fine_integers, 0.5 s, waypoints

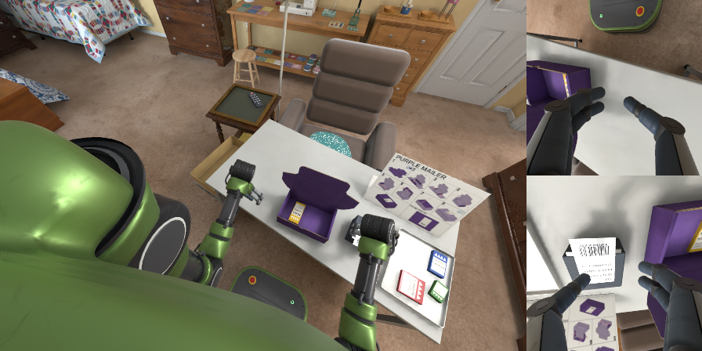R 460 -239 861, 31 10 -94, 1 99 11, 67, tips 0 -43 145, 12 41 147, -12 41 147. L 421 234 828, 5 -41 -91, 6 91 -41, 26, tips 0 22 146, 12 -21 147, -12 -21 146. Base. Camera 95 31 1628, 49 24 -84, 44 -90 0
46034,-23898,86059,331,28198,1563,6701,0,-4273,14543,1152,4138,14654,-1151,4139,14653,42095,23405,82760,733,30137,-6445,2578,0,2189,14573,1152,-2102,14673,-1152,-2096,14636,0,0,0

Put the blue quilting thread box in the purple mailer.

50239,-44014,85220,2563,28770,-315,6742,0,-4297,14544,1152,4170,14656,-1151,4172,14655,42090,23402,82754,732,30146,-6423,2566,0,2197,14569,1152,-2114,14668,-1151,-2108,14631,4,15,-2
